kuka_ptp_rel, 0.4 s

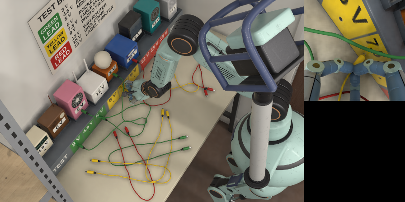R joints -12 43 118 21 -32 52, 560 80 31, 68 -3 -73, 31 -89 33, 2, tips 0 -10 133, 6 3 130, -8 6 133. Torso joints 287. Base. Camera -164 806 1541, 34 -41 -84, -83 -55 -7

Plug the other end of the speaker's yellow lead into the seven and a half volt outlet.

PTP_REL {A1 0.26, A2 0.64, A3 -2.18, A4 0.58, A5 1.53, A6 -0.95}
GRIP(0.0)
SET_thumb({thumb_x 0.0, thumb_y 1.2, thumb_z -0.4})
SET_index({index_x -1.6, index_y -0.8, index_z -0.6})
SET_middle({middle_x 0.4, middle_y -1.2, middle_z -0.6})
